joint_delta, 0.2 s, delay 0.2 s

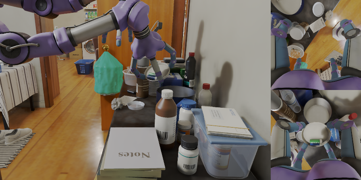R joints 46 7 65 59 -102 129, 829 -230 198, 44 36 -82, -2 -91 -41, 103, tips 0 -60 179, 61 0 179, 0 62 179, -61 0 179. L joints 71 -23 39 50 -145 141, 737 -11 300, 0 0 -100, -43 -90 0, 195, tips 0 110 179, 110 0 179, 0 -110 179, -110 0 179. Camera 543 -1074 389, 22 93 -30, 97 -22 1

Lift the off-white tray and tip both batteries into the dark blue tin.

R510433399323812458485t500510498i486500498m500485497r513500497 L500500500501500500500
